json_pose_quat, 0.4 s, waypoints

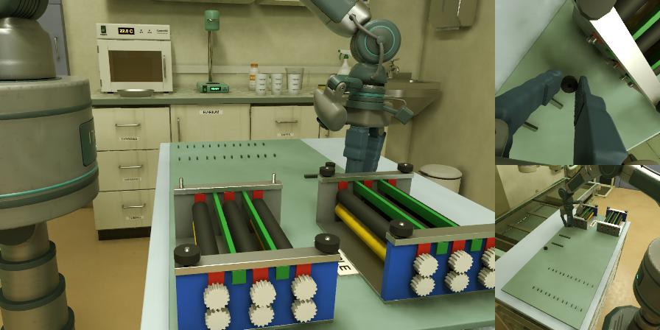R 669 -276 66, -8 -5 -100, -90 -41 9, 24. Base. Camera 296 -905 296, 24 93 -28, 97 -25 1
{"arm": {"position": [0.669, -0.276, 0.066], "rotation": [0.042, 0.841, -0.539, -0.022], "gripper": 0.024}, "base": [0.000, 0.000, 0.000]}

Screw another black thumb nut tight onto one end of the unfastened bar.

{"arm": {"position": [0.534, -0.303, 0.110], "rotation": [0.044, 0.870, -0.491, -0.022], "gripper": 0.000}}
